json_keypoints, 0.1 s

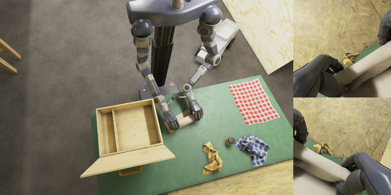R 571 -73 883, 64 26 -72, 72 13 68, 26, tips 16 27 125, 21 66 125, 4 68 125, -13 69 121, -27 66 110. L 546 80 882, 69 -2 -72, -72 -13 -69, 29, tips 15 -25 124, 21 -69 125, 4 -69 125, -13 -63 122, -28 -66 109. Base. Camera 774 -347 2060, -38 9 -92, 23 97 0
{"right": {"points": [494.0, -103.7, 969.7, 554.7, -76.0, 867.3, 587.4, -70.1, 898.5], "thumb": [15.8, 26.5, 124.6], "index": [20.9, 65.9, 125.5], "middle": [4.1, 68.3, 125.1], "ring": [-12.5, 69.1, 121.5], "little": [-27.3, 65.9, 109.6]}, "left": {"points": [462.5, 81.9, 968.9, 528.1, 76.5, 865.6, 563.2, 83.0, 899.2], "thumb": [15.2, -25.0, 124.4], "index": [21.5, -69.2, 125.3], "middle": [3.7, -68.9, 124.7], "ring": [-12.8, -63.4, 121.8], "little": [-28.0, -65.7, 109.5]}, "base": [0.0, 0.0, 0.000]}

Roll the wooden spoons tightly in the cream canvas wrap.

{"right": {"points": [494.7, -104.3, 970.9, 556.4, -76.5, 869.5, 587.1, -70.9, 898.7], "thumb": [15.6, 28.4, 124.3], "index": [20.4, 65.0, 125.0], "middle": [4.1, 67.5, 125.1], "ring": [-12.5, 68.8, 121.4], "little": [-27.8, 65.9, 109.2]}, "left": {"points": [462.7, 82.0, 968.8, 528.8, 76.7, 866.0, 562.7, 83.0, 898.4], "thumb": [15.1, -26.9, 123.9], "index": [21.4, -68.0, 125.1], "ring": [-12.8, -63.4, 121.7], "little": [-27.9, -66.5, 109.5]}, "base": [0.1, 0.0, 0.000]}
